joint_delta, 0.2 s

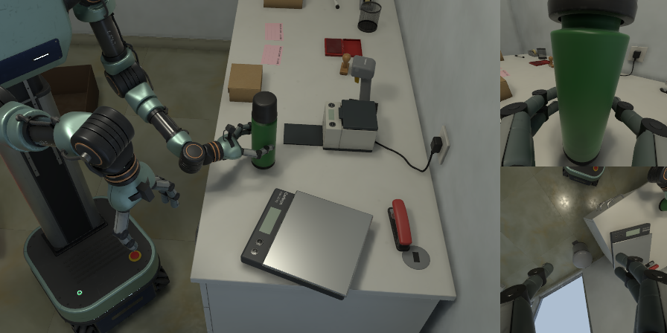R joints 83 -21 30 4 -106 -84, 674 11 436, 6 14 -99, -28 95 11, 92, tips 0 -54 147, 12 55 148, -12 55 148. L joints -5 8 79 105 76 14, 411 523 109, 17 97 -17, 98 -17 0, 71, tips 0 46 145, 12 -42 147, -12 -42 147. Torso joints 765. Camera 1194 -190 1195, -50 43 -75, 65 76 0

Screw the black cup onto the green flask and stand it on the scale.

R478514522525518432504t500493499i500505499m500505499 L500499503500501497485t500490499i500508499m500508499
